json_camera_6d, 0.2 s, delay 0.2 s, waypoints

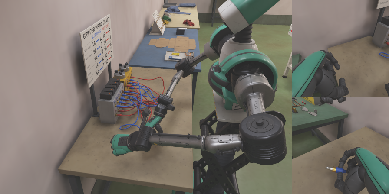R 43 230 1065, 19 98 7, -93 21 -32, 0, tips 17 35 106, 22 57 108, 7 43 66, -10 40 58, -21 40 53. L -81 201 889, 10 48 87, 98 11 -17, 13, tips 18 -28 106, 17 -67 108, 6 -43 74, -10 -40 66, -22 -39 60. Base. Camera 818, 0 -85 -53
{"right": {"position": [0.043, 0.230, 1.065], "rotation": [0.328, 0.006, -0.945, -0.925, 0.206, -0.319], "gripper": 0.000, "thumb": [0.017, 0.035, 0.106], "index": [0.022, 0.057, 0.108], "middle": [0.007, 0.043, 0.066], "ring": [-0.010, 0.040, 0.058], "little": [-0.021, 0.040, 0.053]}, "left": {"position": [-0.081, 0.201, 0.889], "rotation": [0.176, -0.872, 0.456, 0.980, 0.108, -0.169], "gripper": 0.013, "thumb": [0.018, -0.028, 0.106], "index": [0.017, -0.067, 0.108], "middle": [0.006, -0.043, 0.074], "ring": [-0.010, -0.040, 0.066], "little": [-0.022, -0.039, 0.060]}, "base": [0.000, 0.000, 0.000]}

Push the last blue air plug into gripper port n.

{"right": {"position": [0.037, 0.158, 1.124], "rotation": [0.070, 0.043, -0.997, -0.994, 0.087, -0.066], "gripper": 0.000, "thumb": [0.021, 0.055, 0.093], "index": [0.023, 0.037, 0.094], "middle": [0.007, 0.045, 0.063], "ring": [-0.010, 0.041, 0.056], "little": [-0.021, 0.042, 0.051]}, "left": {"position": [-0.080, 0.200, 0.890], "rotation": [0.182, -0.871, 0.455, 0.978, 0.114, -0.174], "gripper": 0.014, "thumb": [0.018, -0.028, 0.106], "index": [0.017, -0.067, 0.108], "middle": [0.006, -0.043, 0.075], "ring": [-0.010, -0.040, 0.066], "little": [-0.021, -0.040, 0.059]}, "base": [0.000, 0.000, 0.000]}
